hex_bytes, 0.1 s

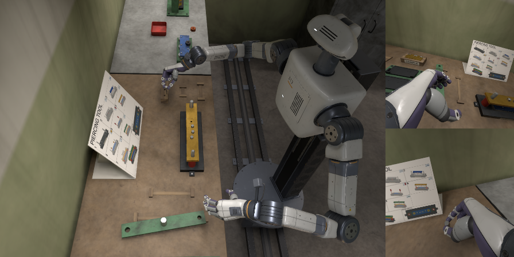R -86 1093 1117, -28 69 -67, -92 0 39, 3, tips 15 34 124, 16 57 125, 7 45 62, -10 42 56, -22 41 51. L 136 1021 486, -28 65 71, 93 0 36, 70, tips 15 -4 124, 21 -90 125, 4 -90 126, -13 -89 122, -28 -92 108. Base. Camera 1219, 3 79 61, 100 -4 0

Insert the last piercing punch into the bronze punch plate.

8947598388A3810747FED80080080080080080080080080080080080080080080080080080080080080044C800800800800800800800800800800800800800800800800800800
